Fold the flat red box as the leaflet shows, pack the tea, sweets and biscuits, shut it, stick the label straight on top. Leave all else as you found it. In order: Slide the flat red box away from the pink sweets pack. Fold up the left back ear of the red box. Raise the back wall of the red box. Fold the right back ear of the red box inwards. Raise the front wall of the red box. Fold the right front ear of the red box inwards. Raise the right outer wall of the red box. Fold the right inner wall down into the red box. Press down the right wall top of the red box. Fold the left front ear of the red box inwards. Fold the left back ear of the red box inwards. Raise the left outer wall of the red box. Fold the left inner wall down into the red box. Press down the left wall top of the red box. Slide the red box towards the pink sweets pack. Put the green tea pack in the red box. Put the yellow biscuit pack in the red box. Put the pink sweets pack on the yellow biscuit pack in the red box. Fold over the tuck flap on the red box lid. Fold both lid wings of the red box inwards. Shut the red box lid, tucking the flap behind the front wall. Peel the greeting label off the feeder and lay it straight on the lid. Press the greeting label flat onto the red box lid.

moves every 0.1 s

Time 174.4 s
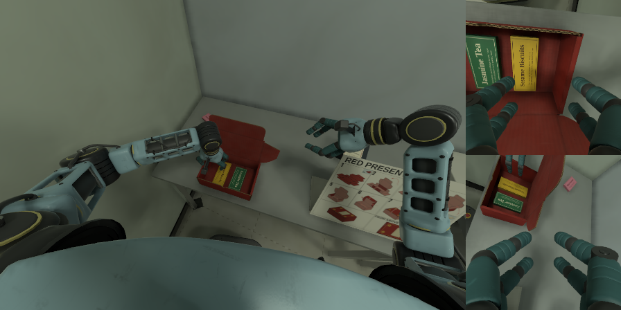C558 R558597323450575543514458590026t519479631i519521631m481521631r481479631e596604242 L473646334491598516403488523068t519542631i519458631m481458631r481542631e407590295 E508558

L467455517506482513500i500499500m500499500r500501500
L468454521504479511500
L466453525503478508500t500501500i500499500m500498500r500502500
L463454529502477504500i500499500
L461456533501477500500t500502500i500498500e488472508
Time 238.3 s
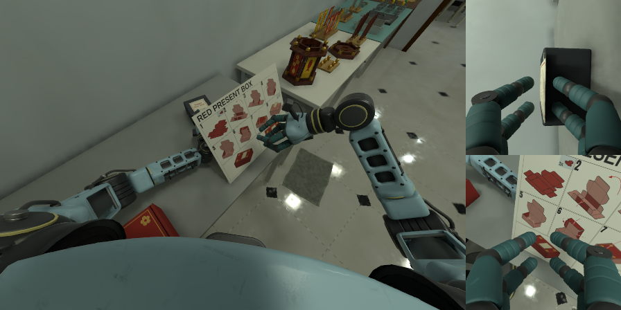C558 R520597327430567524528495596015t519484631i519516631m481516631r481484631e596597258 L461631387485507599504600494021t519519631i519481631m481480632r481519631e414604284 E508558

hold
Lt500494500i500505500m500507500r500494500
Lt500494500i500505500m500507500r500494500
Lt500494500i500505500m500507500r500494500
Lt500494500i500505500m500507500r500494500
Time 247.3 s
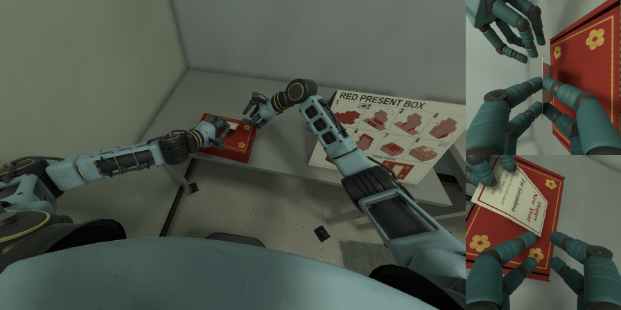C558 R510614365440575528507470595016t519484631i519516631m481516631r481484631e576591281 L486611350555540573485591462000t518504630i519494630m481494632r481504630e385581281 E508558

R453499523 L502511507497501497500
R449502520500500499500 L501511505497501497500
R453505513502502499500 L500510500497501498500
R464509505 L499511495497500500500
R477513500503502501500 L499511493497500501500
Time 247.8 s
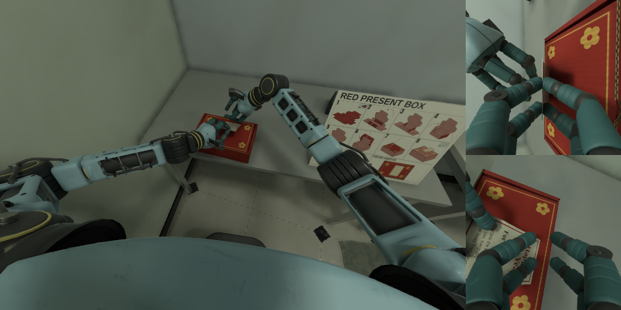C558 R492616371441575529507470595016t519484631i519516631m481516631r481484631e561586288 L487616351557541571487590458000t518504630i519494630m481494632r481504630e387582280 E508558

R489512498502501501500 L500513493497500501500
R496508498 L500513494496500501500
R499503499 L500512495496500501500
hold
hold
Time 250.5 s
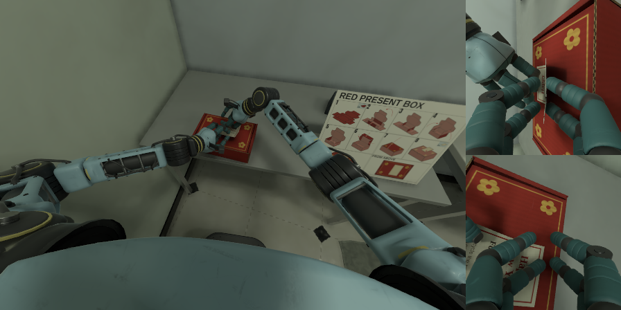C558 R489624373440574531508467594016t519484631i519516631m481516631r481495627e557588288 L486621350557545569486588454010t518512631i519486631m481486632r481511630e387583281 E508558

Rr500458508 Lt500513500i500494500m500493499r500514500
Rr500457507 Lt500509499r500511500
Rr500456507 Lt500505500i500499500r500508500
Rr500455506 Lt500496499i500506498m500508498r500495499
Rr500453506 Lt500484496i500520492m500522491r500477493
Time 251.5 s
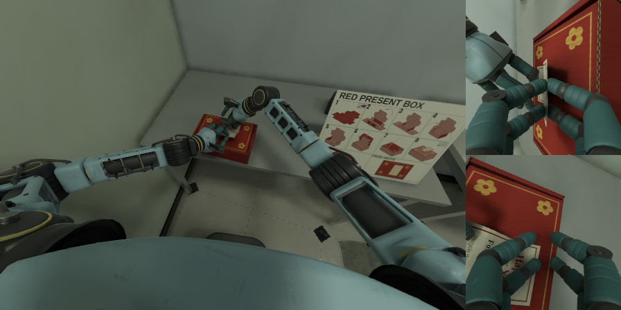C558 R489624373440574531508467594016t519484631i519516631m481516631r481489628e557588288 L486621350557545569486588454000t518509627i519498625m481497626r481508627e387583281 E508558

Rr500452503 L498499493t500505502i500495502m500498501r500502501
L497500490t500506502i500493503m500495502r500504501
L496499488t500506502i500491503m500494502r500505501
L495499486i500492503m500492503r500504501
L495499486t500503501i500494503r500504501
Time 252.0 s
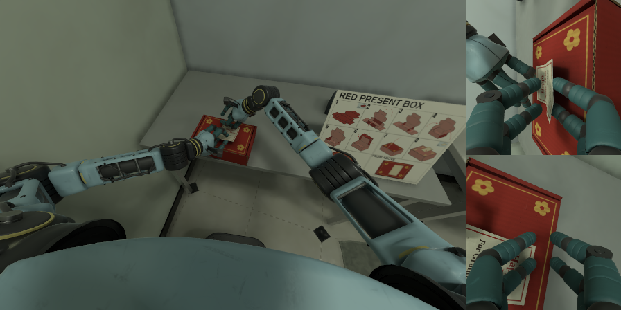C558 R489623373440574531508467594016t519484631i519516631m481516631r481483629e557588289 L485621347556545569486588454012t518518630i519489629m481490628r481516630e385583280 E508558

L494500485i500495502m500495502e492492493
Rr500460502 L494500484t500499500i500499501m500499501r500499499
R501516499r500462503 L493499480r500498499
Rr500466503 L493499481
Rr500470503 L494500486m500500501
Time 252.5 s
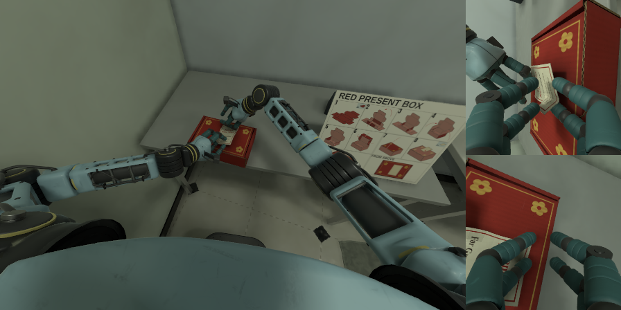C558 R488623373440574530508469595016t519484631i519516631m481516631r481477630e556588289 L483621342557545569486588455015t518518631i519487630m481488630r481517632e382581277 E508558

Rr500472504 Li500497501m500496501r500499499
Rr500475504 Lt500500501i500495501m500494501r500502499
Rr500478505
Rr500480505
Rr500481505 Lm500499500r500502499
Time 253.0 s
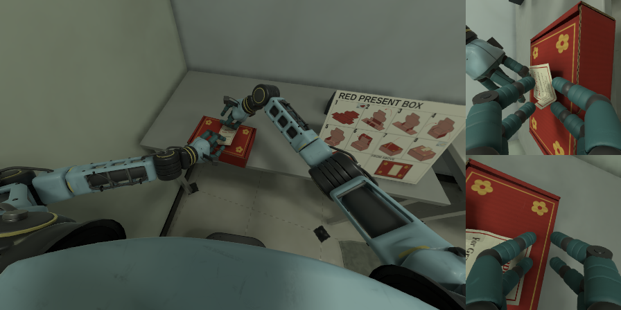C558 R489623373440574529508469595016t519484631i519516631m481516631r481479631e556587289 L482621340557545569486588454019t518518632i519483631m481482631r481518631e381580276 E508558

Rr500482505
Rr500481505
Rr500481505
Rr500481505 Lr500499500
Rr500482505
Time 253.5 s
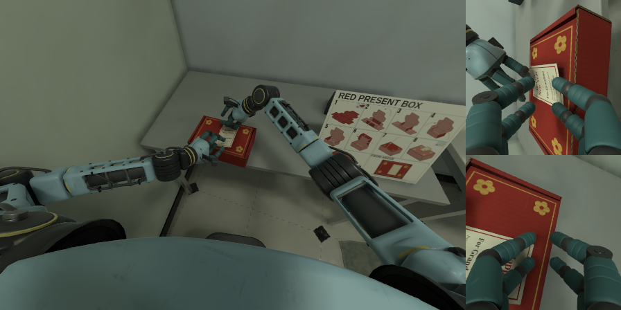C558 R489623373440574529508469595016t519484631i519516631m481516631r481481632e557588290 L482621340557545569486588454019t518518632i519482631m481482631r481519631e381580276 E508558

R501517504r500483505 L500500504
R500515502 L500496502
R500513501r500484504 L500491501499499501500
R500511499r500484504 L502491502497496505500
R500508498 L505492503495492509500t500499499i500501500m500501500r500499500
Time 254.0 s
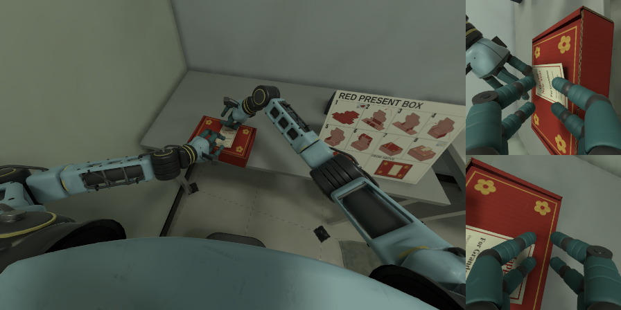C558 R489623371440575530508469595016t519484631i519516631m481516631r481483632e558588289 L482618339554547570485587453019t518518632i519482631m481482631r481518631e381578276 E508558

R499506497r500484504 L508495504492488513500
R499504497 L509497503491485515500t500498500m500502500r500499500
R499504497 L510498503490484516500t500495499i500506498m500507498r500494498
L509498502491485515500t500499500i500502500m500502500r500498500
Rr500484503 L507498500493490511500i500500501m500499500r500500501
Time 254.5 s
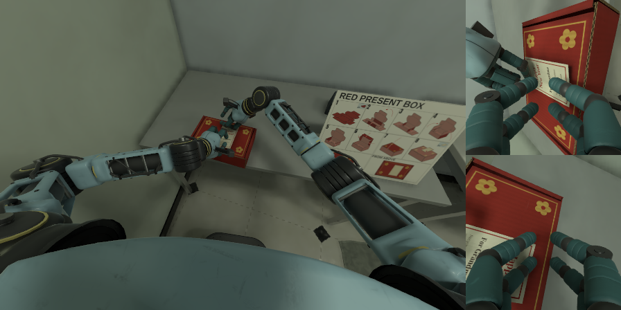C558 R488622370440574530508468594016t519484631i519516631m481516631r481483633e558589287 L484617340529564571479576439012t518514631i519486630m481486630r481514630e392586286 E508558

Li500498501m500498501r500502501
Rr500484502
hold
hold
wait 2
Rr500485502
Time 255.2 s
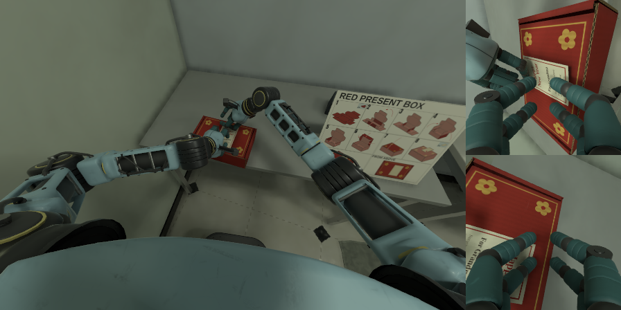C558 R488623370440574530508468594016t519484631i519516631m481516631r481483632e559590286 L485617339524567570478574437015t518515631i519484631m481484631r481516631e396587289 E508558

L500501500
hold
hold
hold
Rr500486503 L502505505
L503509509
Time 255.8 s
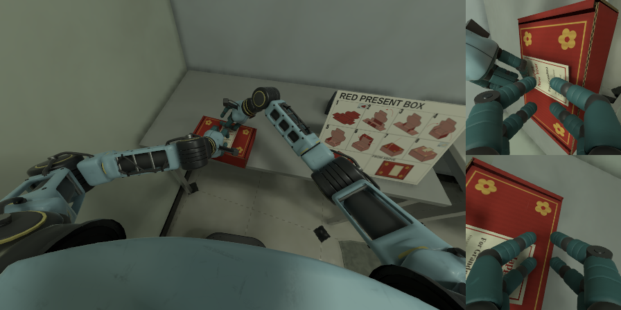C558 R488623369440574530508468594016t519484631i519516631m481516631r481483631e559590286 L485617339525567570478574437015t518515631i519484631m481484631r481516631e397587289 E508558

R500503498 L504512511
L503512509
L503511505
Rr500487503 L502510503
L501509501
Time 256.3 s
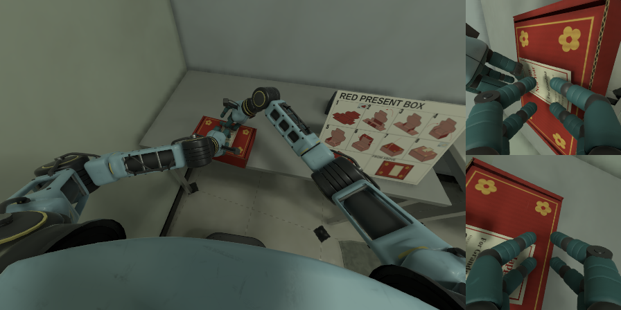C558 R488623369440574530508468594016t519484631i519516631m481516631r481483631e559590286 L486622343525567570478574437015t518515631i519484631m481484631r481516631e398589289 E508558

L500509500
L500509500
L500509500e501500501
L500507500
Rr500488503
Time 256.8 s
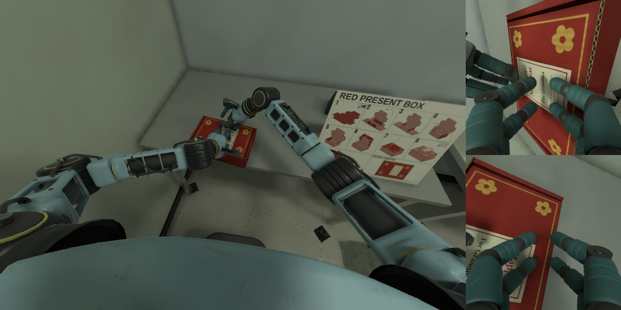C558 R488623369440574530508468594016t519484631i519516631m481516631r481483631e559590286 L486625344525567570478574437014t518515631i519484631m481484631r481516631e398590288 E508558

L500502500t501502501
hold
Lr500503501
Lt500503501
R501498499 Lt500504501r500504501
R502490500 L500502500
R506483498t500498500i500502500m500502500r500487502 Lr500504502
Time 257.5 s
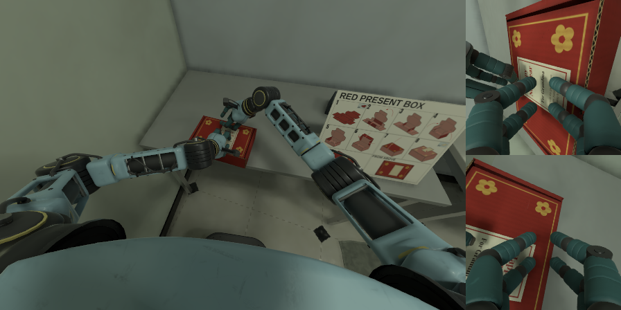C558 R488622369440574530508468594016t519484631i519516631m481516631r481482632e559589287 L486626344525567570478574437014t519514631i519484631m481484631r481514630e398589289 E508558

R512480495 L500503500t500504501r500504502
R518480489t500496500i500504500m500504500r500502498 L501503502t500505501r500505502
R524482485500501500500r500507498e528503493 L503503507
R528482481t500495500i500505500m500505500r500505498e531505490 L505503513t500506502r500506502
R531482480t500497500 L506502517
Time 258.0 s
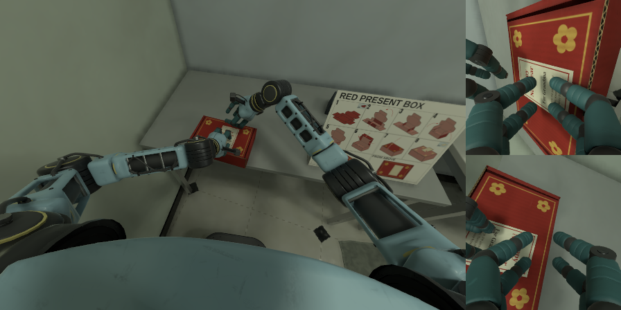C558 R496614366441574531509468594025t519479631i519520631m481520631r481477632e567590285 L487626345525567570478574437014t519515630i519484631m481484631r481514631e399589290 E508558

R532482480499501500500t500495500i500505500m500505500r500498499 L506502518r500507502
R532482480 L506502518
R532483479499501500500t500495500i500505500m500505500r500495500 L506503518t499506502r500507502
R532482479500501500500 L506503518r500507502
R531482479t500495500i500505500m500505500r500495500 L506503517
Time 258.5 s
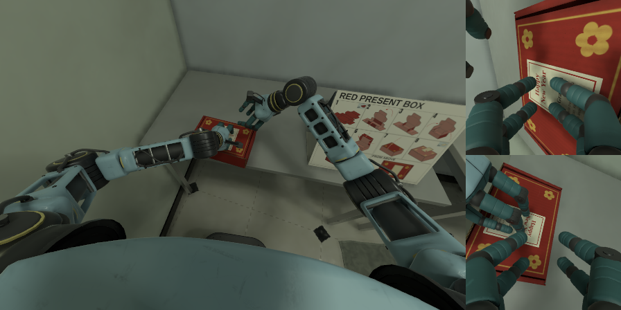C558 R507608358441574532510468594036t519473631i519526631m481526631r481474631e579592279 L489625352525567570478574437015t518515631i519484631m481484631r481515631e403589292 E508558

R531482480500501500500i500504500m500504500 L506503518t500506502r500508502
R531483480499501500500t500495500i500505500m500505500r500495500 L506503518
R531483480i500504500m500504500 L506503518
R526485484499501500500 L506503518t500506502
R517491489 L506503518r500508502
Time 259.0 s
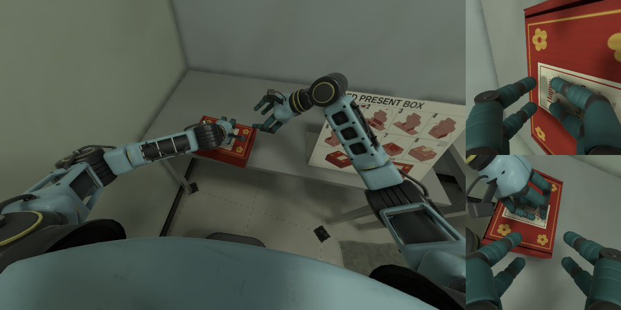C558 R520600349442574533512468594049t519467631i519532631m481532631r481468631e589592273 L492625359525567570478574436015t518516631i519484631m481484631r481516631e406590295 E508558

L506503519t501506502
R502499499 L505504519t501506502
L504504515
L502504510
hold
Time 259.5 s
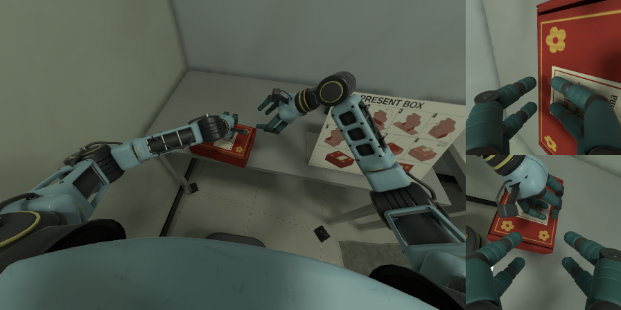C558 R522599348442574533512469594049t519467631i519533631m481532631r481467631e590592272 L494625365525567570478574436016t519516631i519484631m481484631r481516631e410589297 E508558

hold
hold
Lt499506501
hold
Lt499505501
R499501501
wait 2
